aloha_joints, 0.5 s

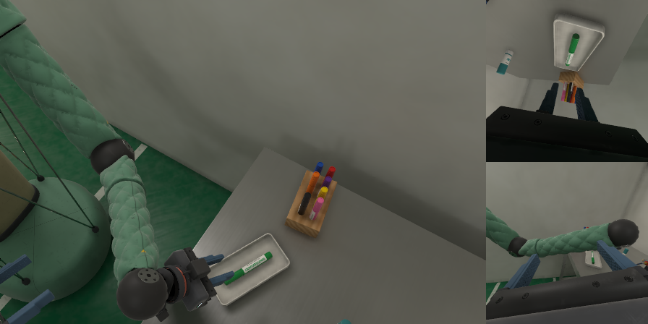R joints 4 33 1 131 -81 59 -64, 598 -193 247, 33 94 -7, 88 -28 38, 110. L joints 42 -5 -36 84 -36 -116 71, 883 10 140, 42 67 -61, -85 53 0, 33. Torso joints 685. Camera 1003 -213 990, -20 49 -85, 90 44 4
[0.730, -0.091, -0.629, 1.470, -0.636, -2.018, 1.243, 0.30, 0.065, 0.581, 0.025, 2.284, -1.414, 1.024, -1.118, 1.00, 0.685]

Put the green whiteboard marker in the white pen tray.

[0.731, -0.094, -0.641, 1.471, -0.674, -2.016, 1.232, 0.30, 0.064, 0.581, 0.025, 2.284, -1.415, 1.024, -1.119, 1.00, 0.686]
